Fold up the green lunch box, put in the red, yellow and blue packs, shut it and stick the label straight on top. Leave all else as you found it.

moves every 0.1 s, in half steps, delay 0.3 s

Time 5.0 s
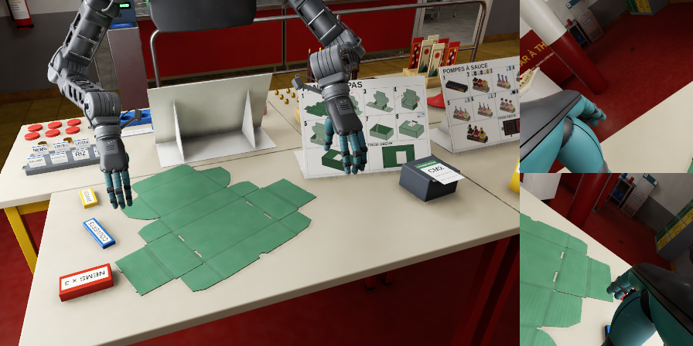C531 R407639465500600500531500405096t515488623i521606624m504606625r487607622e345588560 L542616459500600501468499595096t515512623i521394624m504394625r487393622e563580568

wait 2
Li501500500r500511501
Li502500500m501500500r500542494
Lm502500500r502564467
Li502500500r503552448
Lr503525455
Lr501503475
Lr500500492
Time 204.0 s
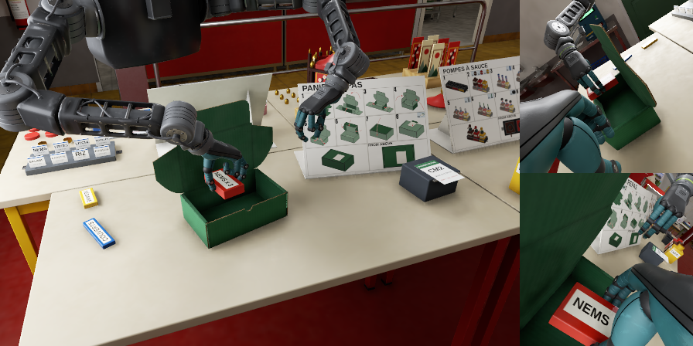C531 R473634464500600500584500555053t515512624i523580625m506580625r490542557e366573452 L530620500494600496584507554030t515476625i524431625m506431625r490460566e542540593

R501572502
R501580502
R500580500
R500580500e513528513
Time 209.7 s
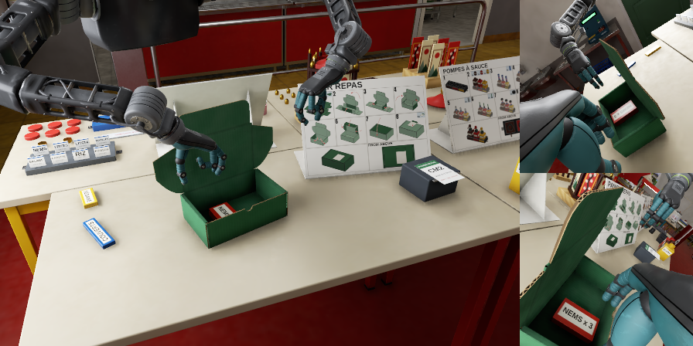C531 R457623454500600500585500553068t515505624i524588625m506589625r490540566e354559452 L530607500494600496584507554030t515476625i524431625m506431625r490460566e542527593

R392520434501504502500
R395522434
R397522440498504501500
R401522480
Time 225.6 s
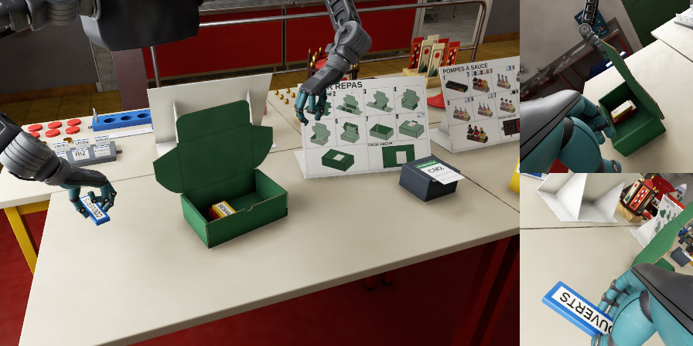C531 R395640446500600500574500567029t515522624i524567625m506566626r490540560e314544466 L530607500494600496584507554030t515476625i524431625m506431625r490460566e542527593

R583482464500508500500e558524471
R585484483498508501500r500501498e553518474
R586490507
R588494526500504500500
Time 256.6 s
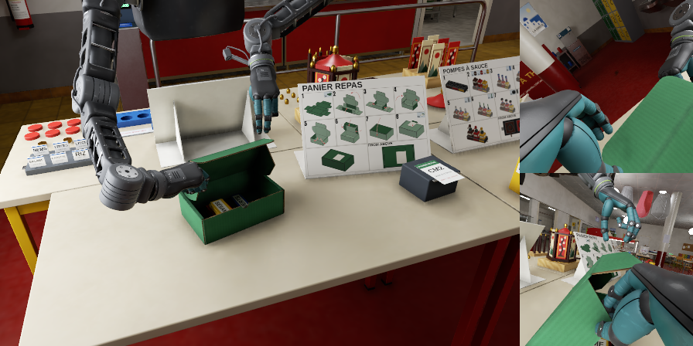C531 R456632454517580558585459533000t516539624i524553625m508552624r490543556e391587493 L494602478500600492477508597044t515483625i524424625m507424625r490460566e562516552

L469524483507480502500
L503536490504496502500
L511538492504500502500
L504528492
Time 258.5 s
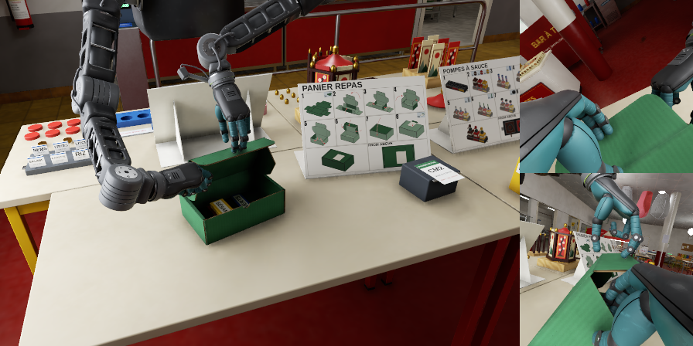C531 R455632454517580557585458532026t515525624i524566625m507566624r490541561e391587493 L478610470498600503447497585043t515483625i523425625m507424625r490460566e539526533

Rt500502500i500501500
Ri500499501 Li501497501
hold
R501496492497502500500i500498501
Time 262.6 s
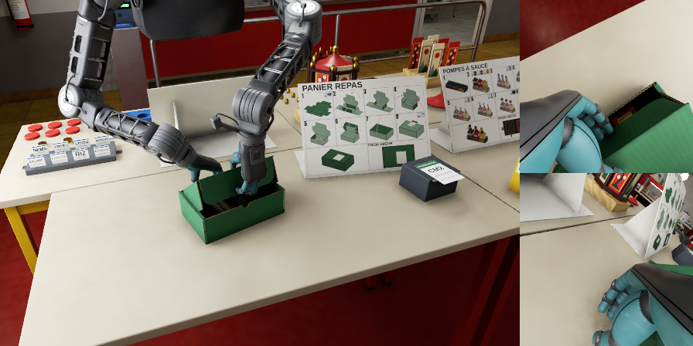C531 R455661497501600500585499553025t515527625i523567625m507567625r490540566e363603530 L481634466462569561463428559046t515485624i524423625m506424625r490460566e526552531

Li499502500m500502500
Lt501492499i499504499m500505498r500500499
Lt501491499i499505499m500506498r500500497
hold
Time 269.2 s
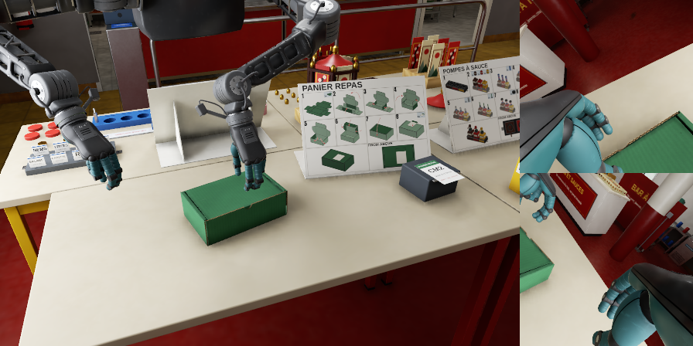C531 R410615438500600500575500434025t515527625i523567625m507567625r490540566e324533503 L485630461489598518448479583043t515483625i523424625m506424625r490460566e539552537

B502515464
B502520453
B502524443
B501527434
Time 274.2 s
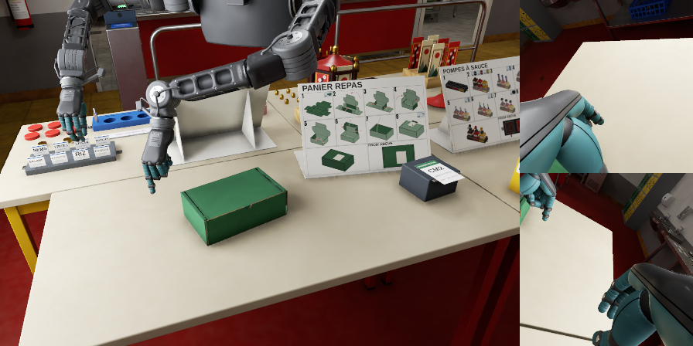C531 R358627525500600500502500400025t515527625i523567625m507567625r490540566e348544632 L426642485506598520525479594069t515512623i515399625m506456574r490460566e518564498

R508500494i500496500 L612444492510490500500t500486500i500513500e611466478
R525498476500496500500t500501499i501500500m500499499 L621470493513490500500t500486500i500513500e620476489
R543496457500490500500t500505499i500498500m500497499r500500499 L630492492513488500500t500488500i500511500e627488501
R553496447500488500500t500501500m499500500 L636502490513488500500t500491500i500511500e628492513
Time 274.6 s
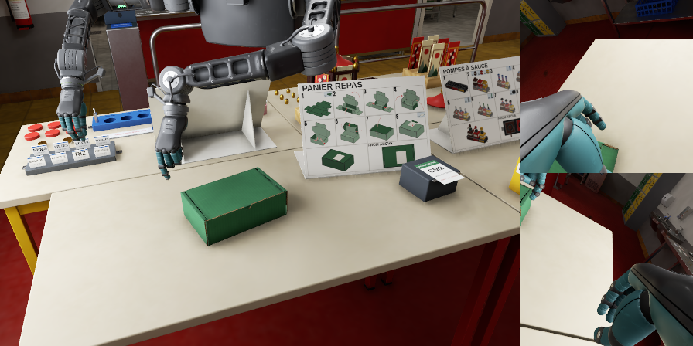C531 R358627525500600500502500400014t515533625i523562625m507560626r490540566e348544632 L439631484504597523521476595045t515494624i515410625m506456574r490460566e533559493

R553498447500490500500 L634504491512488499500t500500499i500504500r500500499e625492523
R551498448500490500500t500498500m500501500 L632506492512488499500t500502500r500499500e625488533
R551498448500490500500t500499500r500500501 L635508493513488500500t500501500i500502500e621488543
R551496448500490500500 L635508493513488500500t500494500i500508499m500500499r500500499e617482552
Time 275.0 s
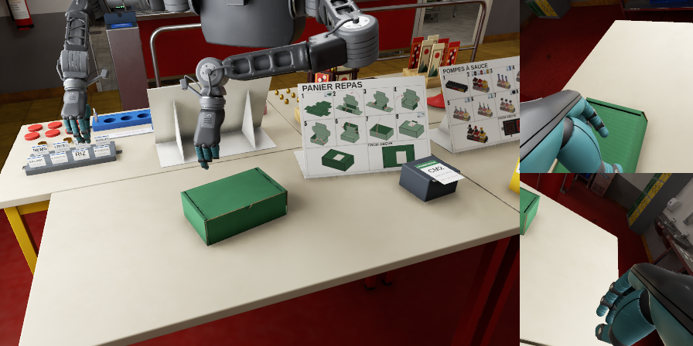C531 R366626518500600500508500400007t515537624i524560625m506557625r490540566e347546625 L464627483501595531514469594023t515479624i515426626m506456574r490460566e558555492

R551496448500490500500 L634508491513488500500t500496500i500503500m500500501r500501500
R551496448500488500500 L633506489510488500500t500495499i500504499m500500499
R551496448500490500500 L634506491510486500500t500499500i500498500m500500501r500500501
R554498449500490500500 L634506494511488502500
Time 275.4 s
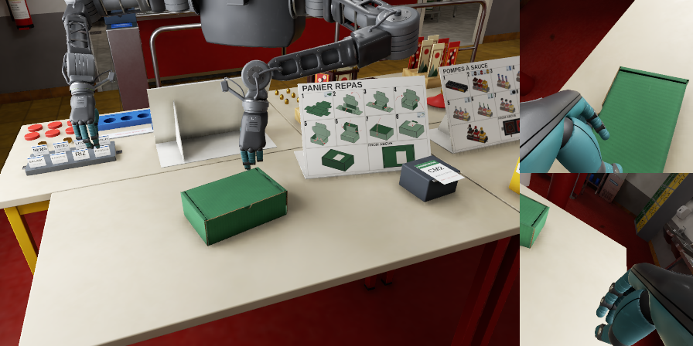C531 R376626507500600500514500401008t515535624i524559625m506558625r490540566e346547613 L492628482498592539506461592020t515479624i515430625m506456574r490459566e583553501

R554498452500490500500 L634506491513488500500t500501501
R555498453500488500500 L634504491513488500500
R554498456498490501500 L633502489511488502500
R558498458498490501500 L634502491510488500500
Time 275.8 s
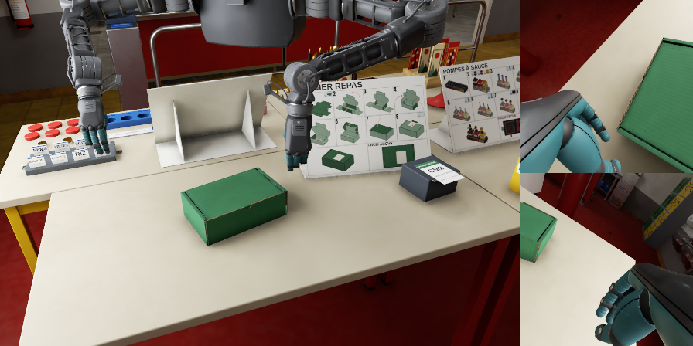C531 R387625497500600500522500402008t515535624i523559625m506558625r490540566e348549600 L518629480493589545498455589016t515475624i515431625m506457574r490460566e603549516

R561500464500490500500 L635504493512488499500
R563500467500488500500e522500446 L634502494513486500500
R564502472500488500500 L632502492511486502500
R566502475500490500500 L632500492511488502500
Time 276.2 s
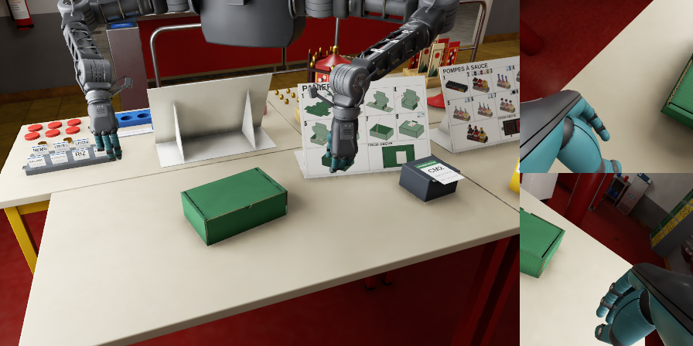C531 R398625488500600500529500404008t515535624i523559625m506558625r490540566e351551588 L545630479488585551491448585017t515476625i515431625m506457575r490460566e615545531

R567502479500490500500 L634500491510488500500
R570502479500490500500e515508476 L634500491510488500500e511498527
R571504481500490500500e527504457 L635504493513488500500
R572506483500490500500 L634504491511488502500
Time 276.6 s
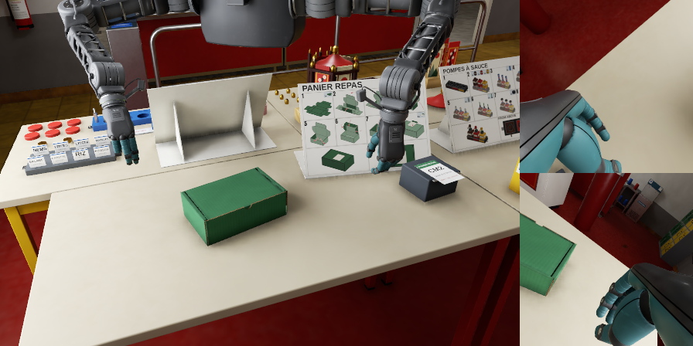C531 R411625482500600500536500407008t515535624i523559625m506558625r490540566e356552578 L572630478483580557484441579017t515476625i515431625m506457575r490460566e620541542

R571504481500488500500 L634504491510488500500
R571502484500488500500 L632506492510488500500
R571504484500490500500 L628512493513488500500
R572504483500490500500 L615526496517490502500
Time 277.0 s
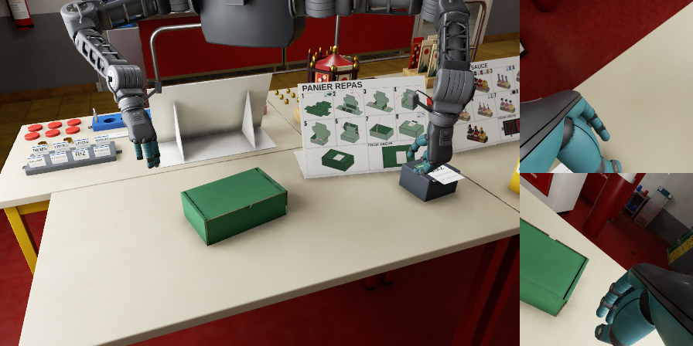C531 R425626478500600500543500410008t515535624i523559625m506558625r490540566e362553569 L599630476477575561478434572017t515476625i515431625m506457575r490460566e621541546

R562504486500490500500 L592540498519492505500
R537500492 L550554502520496507500
R510500497 L516562505520498507500
L502566509520500507500
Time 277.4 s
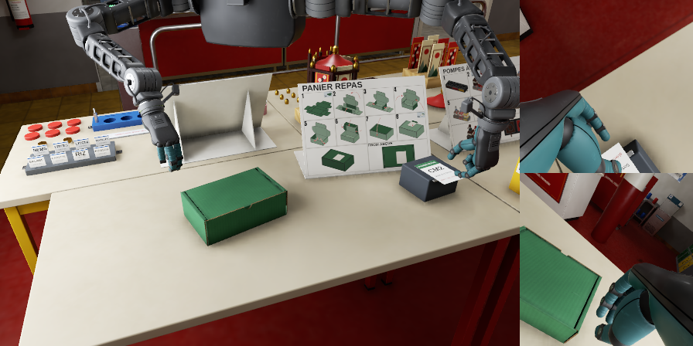C531 R440627474500600501550501413008t515535624i523559625m506558625r490540566e369556560 L625633475470569566473428564017t515476625i515431625m506457575r490460566e619543539

L502558506518500507500
L502536503511500504500
hold
hold
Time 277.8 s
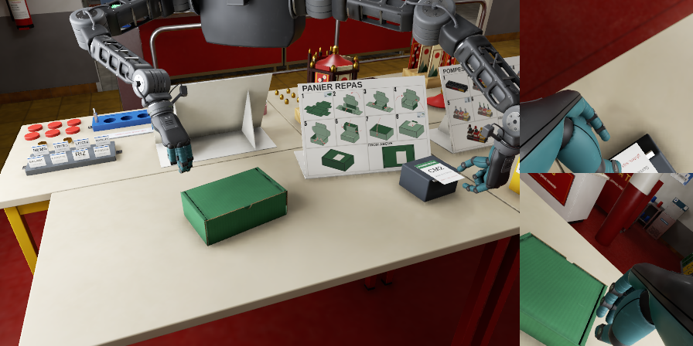C531 R444627473500600501552501415008t515535624i523559625m506558625r490540566e372556558 L631644476465557574476418552017t515476625i515431625m506457575r490460566e609553524

hold
hold
hold
L502502509
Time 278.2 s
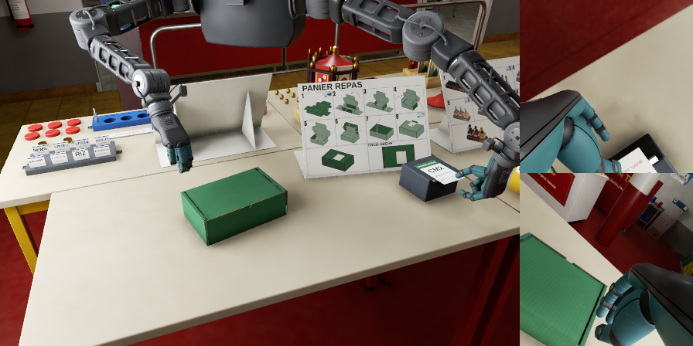C531 R445627473500600500552500415008t515535624i523559625m506558625r490540566e372556558 L631648477464553577478415548017t515476625i515431625m506457575r490460566e603560519

L501506522
L494504535
L486502541
L486500528
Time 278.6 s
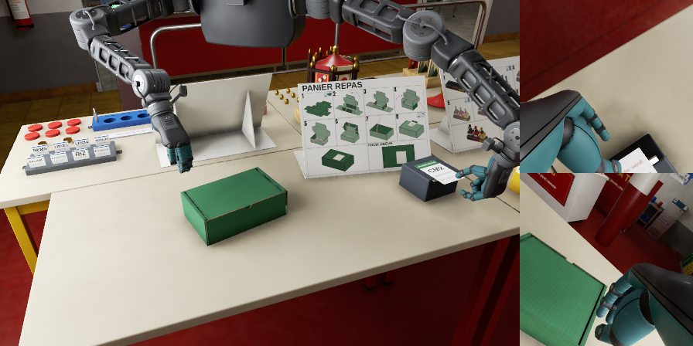C531 R444627473500600500552500415008t515535624i523559625m506558625r490540566e372556558 L631648477464553577478415548017t515476625i515431625m506457575r490460566e604560520

hold
hold
hold
hold
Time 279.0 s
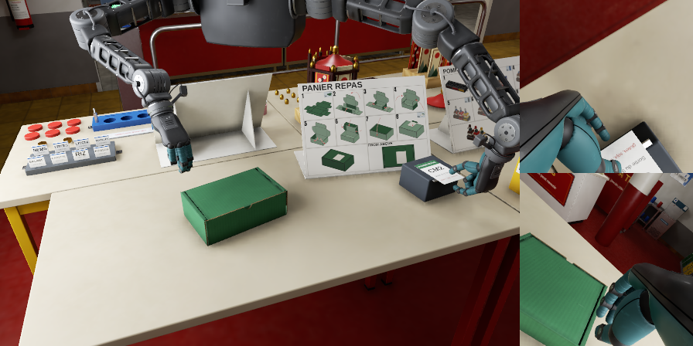C531 R445627473500600501552500415008t515535624i523559625m506558625r490540566e372556558 L630649484464553577478415548017t515476625i515431625m506457575r490460566e611553527

Lt500494500i500503501
hold
Lt500494500i500504500
Lt500495500i500507500
Lt500495500i500507500
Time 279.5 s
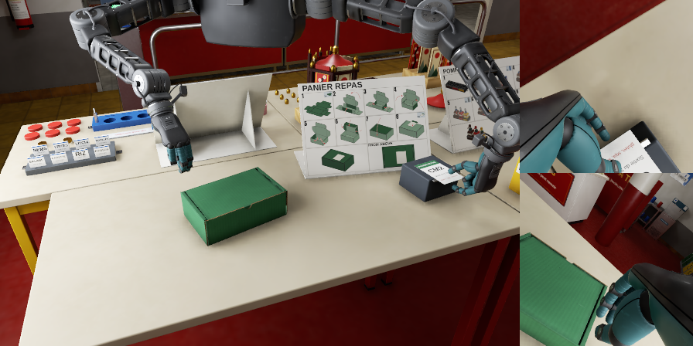C531 R445627473500600500552500415008t515535624i523559625m506558625r490540566e372556558 L629649484464553577478415548016t515475625i515431625m506457575r490460566e611553527

Lt499495500i500506500
Lt500495500i501507500
Lt500495500i501507500
Lt500495500i501507500
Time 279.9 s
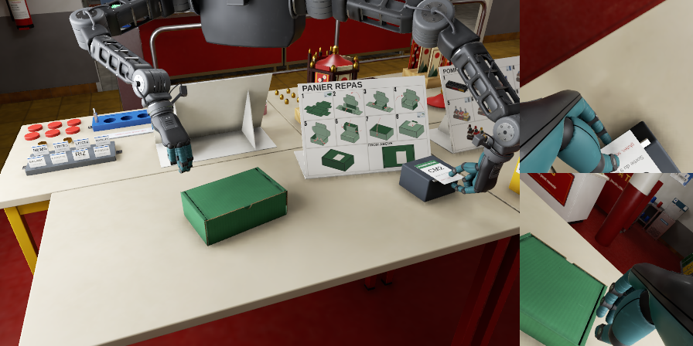C531 R445627473500600500552500415008t515535624i523559625m506558625r490540566e372556558 L629649484464553577478415548005t515467625i515438626m506457575r490460566e611553527

Lt500495500i501506499
Lt500498499i500504499
Lt500494497i501507497m500500498r500500498
Lt501490496i502509496m500500497r500500497
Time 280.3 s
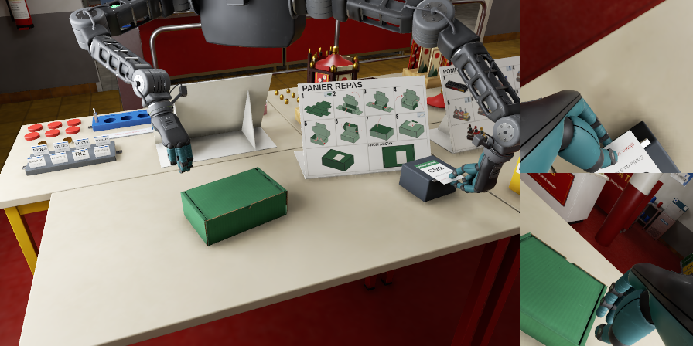C531 R445627473500600500552500415008t515535624i523559625m506558625r490540566e372556558 L629649484464553577478415548000t515462625i516445626m506457575r490460566e611553527

Lm500500497
Li501507498m500500497r500500497
Lt500492497m500500497r500500497
L500500500m500500497
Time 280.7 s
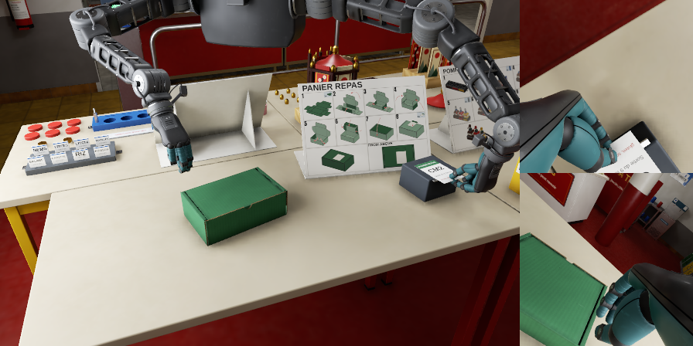C531 R445627473500600500552500415008t515535624i523559625m506558625r490540566e372556558 L629649484464553577478415548000t515461624i517449625m506456573r490460565e611553527

Lt501491497m500500497r500500497
L502494499
L504486495m500500497r500499497
L506478491
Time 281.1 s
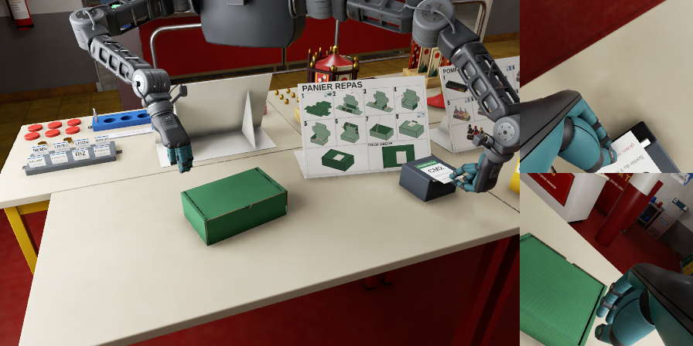C531 R445627473500600500552500415008t515535624i523559625m506558625r490540566e372556558 L629649484464553577478415548000t515461624i517449625m506456569r490460561e611553527

L508472484499500498500i501506498m500500497r500499498
L508470484
L506472488m500499498r500499498
L501458492
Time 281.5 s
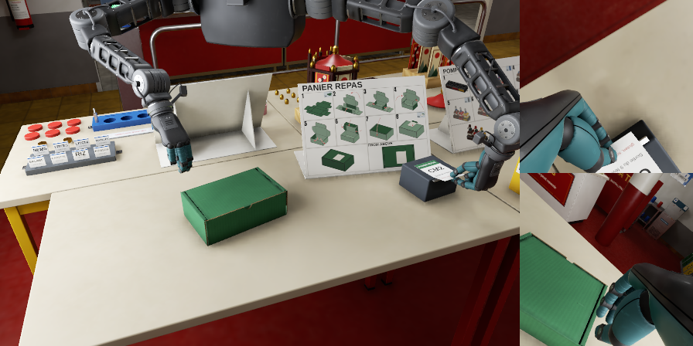C531 R444627474500600501552501415008t515535624i523559625m506558625r490540566e372556558 L630647484464553577478415548000t515460624i517449625m506456566r490459558e611552527

L497428490
L476422491
L441446492
L408474492501498502500
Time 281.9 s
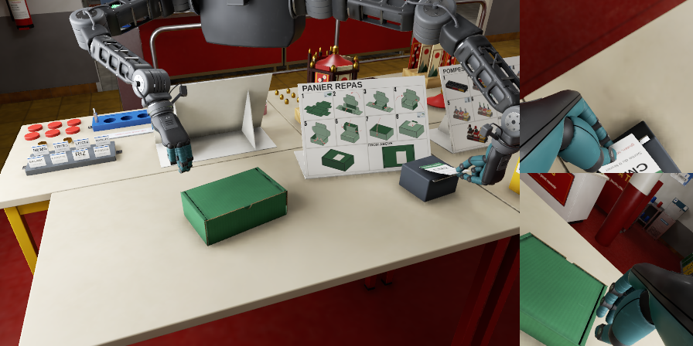C531 R444627473500600501552500415008t515535624i523559625m506558625r490540566e372556558 L631640481464553577478415548000t515460624i517449626m506456564r490458556e612551528

L391488492
L388494492
L388496492500498500500
L386496492500496500500
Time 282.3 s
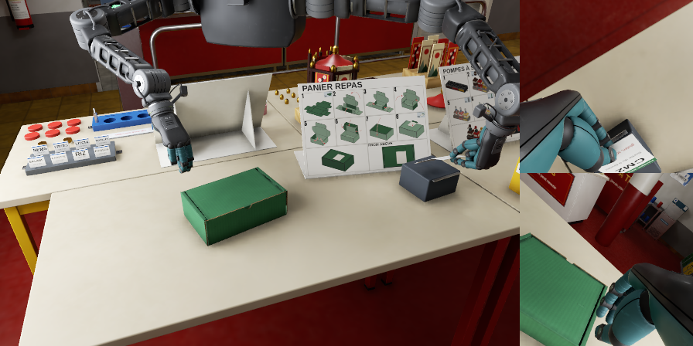C531 R445627473500600501552500415008t515535624i523559625m506558625r490540566e372556558 L620629479464553577477415548000t515460624i517449626m506455563r490458556e616545534

L387496493
L387496493501496502500
L387496490
Re498500501 L387496490e483502471
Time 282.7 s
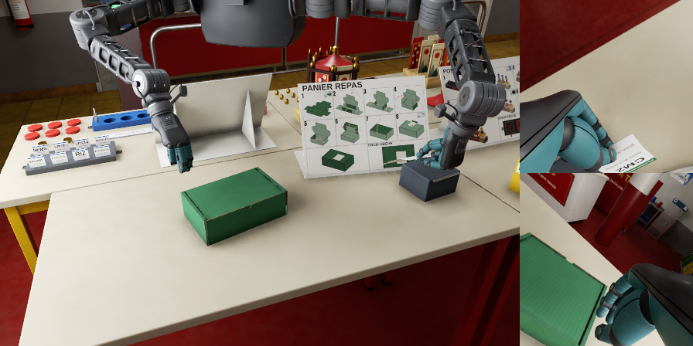C531 R445627473500600501552500415008t515535624i523559625m506558625r490540566e372556558 L598627477463553576476415548000t515460624i517449626m506455563r490458556e617544535

L388496492500498500500e482500466
Re500492497 L387494490500496500500
L387496493500496500500
L387496493
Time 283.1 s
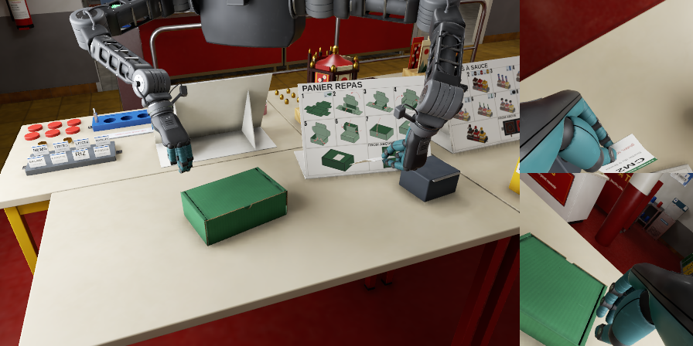C531 R445627473500600500552500415008t515535624i523559625m506558625r490540566e372556558 L574627476462553576476415547000t515460624i517449626m506455563r490458556e614545531

L387496493500498500500
L387496490500496500500
L386496492
L387496493e448506449
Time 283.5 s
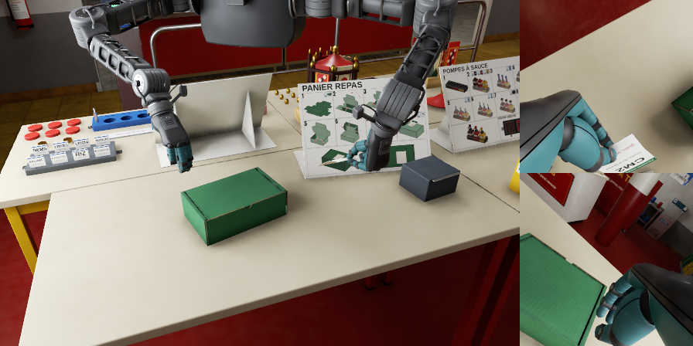C531 R445627473500600500552500415008t515535624i523559625m506558625r490540566e372555558 L551626474460553575475415547000t515460624i517449626m506455563r490458556e609546523

L387494493500498503500e447504450
L387494490500496503500e442502451
L388496492500496500500e435512451
L388494492e428510452
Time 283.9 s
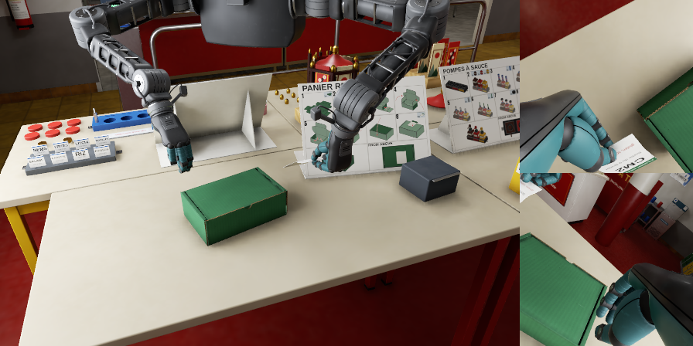C531 R445627473500600501552500415008t515535624i523559625m506558625r490540566e372555558 L528625473459553574474415546000t515460624i517449626m506455563r490458556e600548513

L387498490500496500500e427512457
L390498491e424508460
L392498494e423508465
L414510495498498501500e435508474
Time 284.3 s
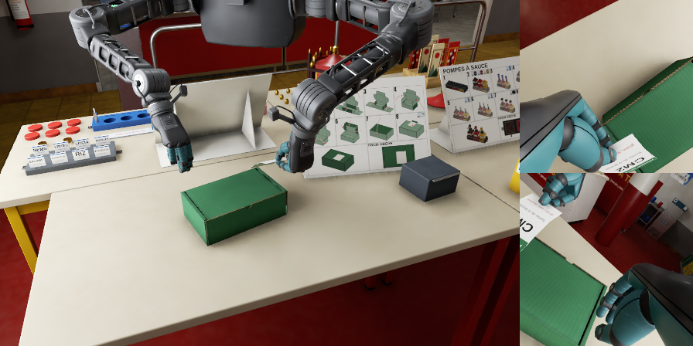C531 R445627473500600500552500415008t515535624i523559625m506558625r490540566e372555558 L505624471458553574473415545000t515460624i517449626m506455563r490458556e587550503

L447530500e458518487
L478534504e478514494
L494520505t502492497m500500499r500499500e490508497
Le500502500
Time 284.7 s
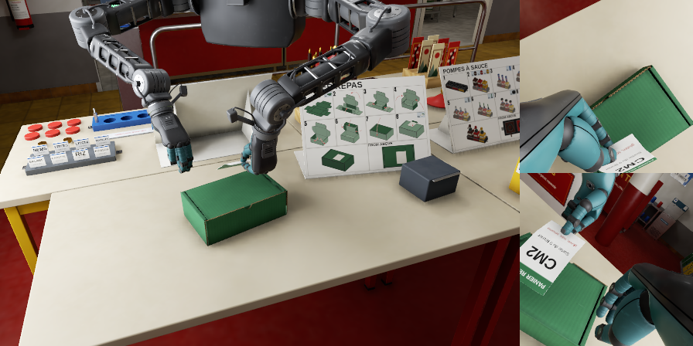C531 R444627473500600500552500415008t515535624i523559625m506558625r490540566e372555558 L484624469456553573473415545000t515460624i517449626m506455563r490458556e571551495

L502500499
hold
hold
hold
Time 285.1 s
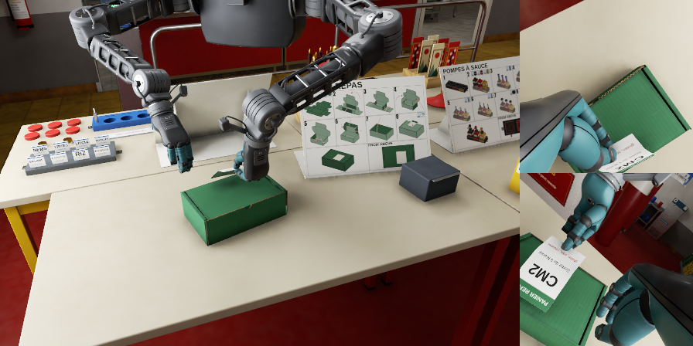C531 R445627473500600500552500415008t515535624i523559625m506558625r490540566e372555558 L481629470456553572473415545000t515460624i517449626m506455563r490457556e569553495

R539508518 L501506494
R578516536 L502514486
R604522547 L503518485
R596526543 L503516485500502500500
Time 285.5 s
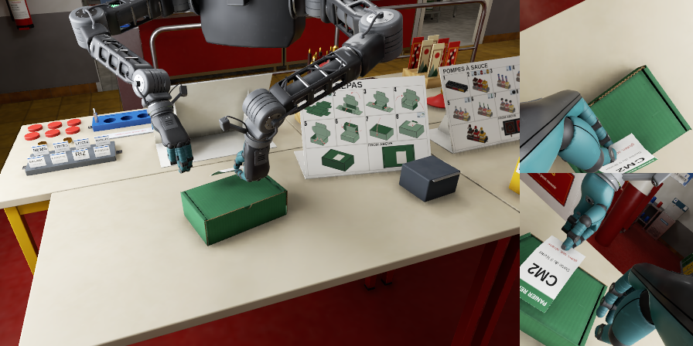C531 R445627473500600500552500415008t515535624i523559625m506558625r490540566e372555558 L481629469456553572473415545000t516460624i517449626m506455563r490457556e569554495

R576542537 L502520486
R555558529 L504524489
R532558519e524532495 L505528494
R514546509499498498500 L505526494
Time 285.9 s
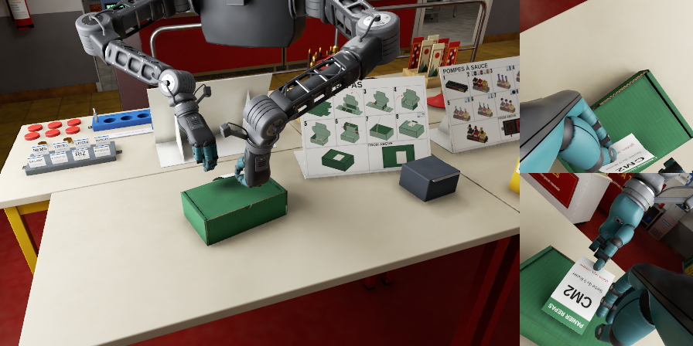C531 R462631481500600500552500415008t515535624i523559625m506558625r490540566e377560554 L482632467456553573473415545000t516460624i517449626m506455562r490457556e567555495

R503536500 L504526492
R500532500 L504526492
R500520500 L504526495
L502522493
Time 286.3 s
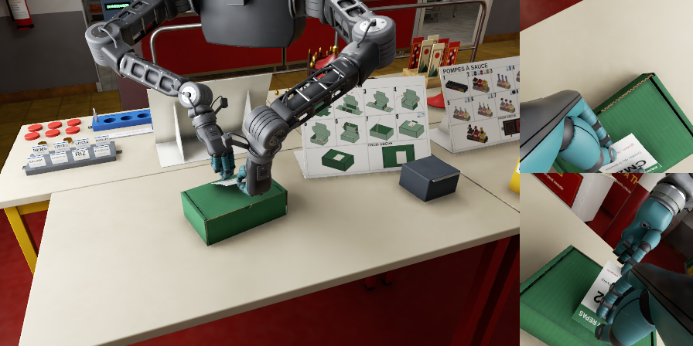C531 R470641485500600500552500415008t515535624i523559625m506558625r490540566e383567552 L483637465456553573473415546000t516460624i517449626m506455562r490457556e565558495

L502516496
hold
hold
L501498502
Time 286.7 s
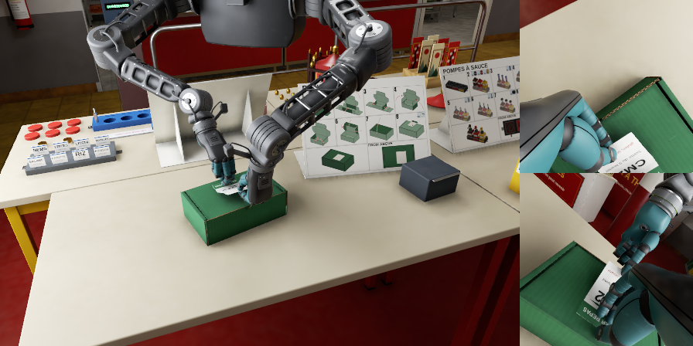C531 R470644485501600500553500415009t515535624i523559625m506558625r490540566e383569553 L483642463456553573473415546000t516460624i517449626m506455562r490457556e563560495

hold
hold
Rt501501500
Lt500503500i500501500
